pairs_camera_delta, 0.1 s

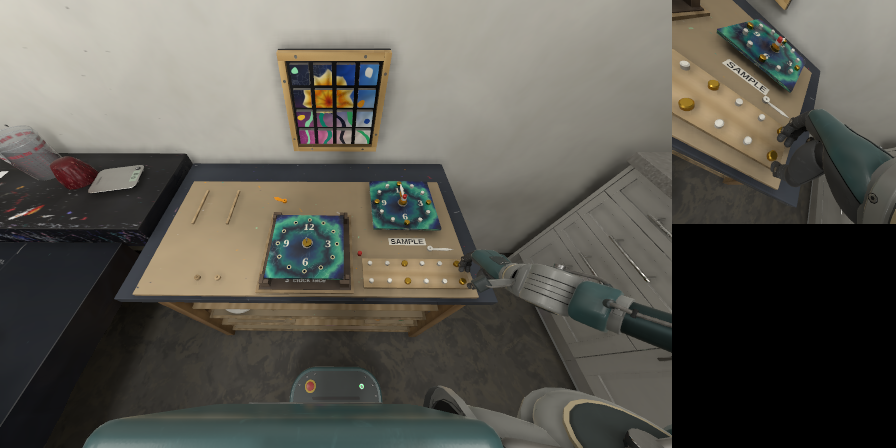R 363 144 615, 0 59 81, 1 -81 59, 31, tips 15 24 124, 23 70 126, 6 69 126, -10 40 66, -22 39 60. Base. Head 0 54. Camera 1441, 0 -59 -81

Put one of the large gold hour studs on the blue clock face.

position x=-2 y=+7 z=+7 rotation rx=+0.0 ry=+0.1 rz=-0.7 grip=-6 thumb thumb_x=+1 thumb_y=+6 thumb_z=+0 index index_x=+0 index_y=-4 index_z=+0 middle middle_x=+0 middle_y=-3 middle_z=+0 ring ring_x=+0 ring_y=+0 ring_z=-1 little little_x=+0 little_y=+0 little_z=+0 | base forward=+0 left=+0 turn_left=+0.0 | head pan=+0.0 tilt=-0.1
